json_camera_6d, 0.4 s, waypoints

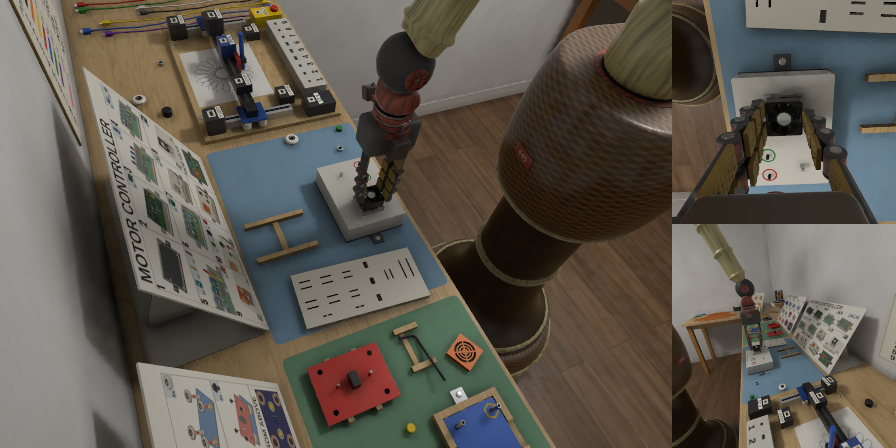R 69 -64 874, -10 58 81, -91 27 -30, 38. Base. Camera 755, 10 -58 -81
{"arm": {"position": [0.069, -0.064, 0.874], "rotation": [0.392, 0.770, -0.504, -0.914, 0.266, -0.305], "gripper": 0.038}, "base": [0.000, 0.000, 0.000]}

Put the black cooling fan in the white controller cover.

{"arm": {"position": [0.067, -0.060, 0.882], "rotation": [0.392, 0.770, -0.504, -0.914, 0.266, -0.305], "gripper": 0.030}, "base": [0.000, 0.000, 0.000]}
